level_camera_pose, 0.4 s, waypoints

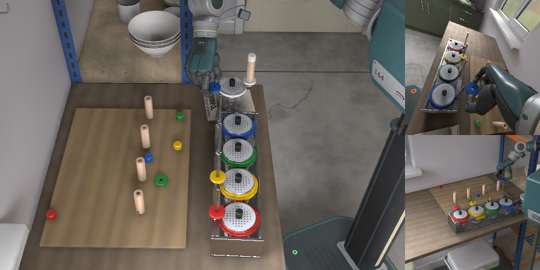R 37 846 953, 23 97 -8, -36 0 -93, 19, tips 17 23 107, 17 69 108, 6 44 65, -10 41 59, -22 41 53. Base. Camera 1047, 1 73 68, 100 -1 0
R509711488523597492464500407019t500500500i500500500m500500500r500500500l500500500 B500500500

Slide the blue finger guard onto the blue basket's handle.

R514715486524597493464502407004t499502499i500496498
